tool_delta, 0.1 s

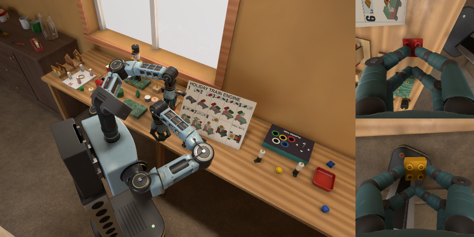R -70 1011 816, 0 100 2, 82 1 -57, 24, tips 19 -19 130, 19 21 131, -19 5 125, -19 -4 125. L -20 958 1013, 0 100 3, -32 3 -95, 5, tips 18 7 130, 19 -14 132, -19 -9 130, -19 1 129. Base. Camera 1163, 2 73 69, 100 -3 0

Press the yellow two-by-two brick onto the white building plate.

R462565490499499500485t500531484i500453466m500473480r500527479 L574534521502501511495t500475484i500540471m500534474r500467472 B500500500
